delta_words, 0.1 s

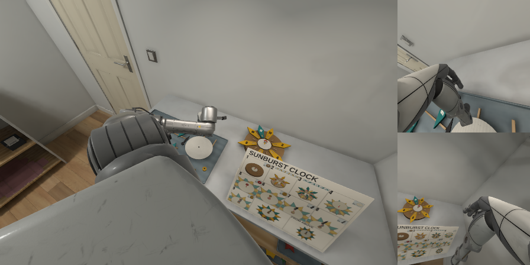R 337 154 128, 0 100 0, 85 0 52, 104, tips 9 -10 133, 25 112 135, 7 113 135, -11 113 131. L 37 689 633, -3 100 1, 22 2 -97, 26, tips 15 -22 122, 17 -80 124, 7 -47 80, -11 -43 71. Base. Head 59 50. Camera 1619, 0 76 64, 100 0 0

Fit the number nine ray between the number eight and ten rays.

R right 0 tipaway 0t500500500i500500500r500500500 L left 57 down 7 away 3 ccw 15 close 1t500500500i500499500m500500500r500500500
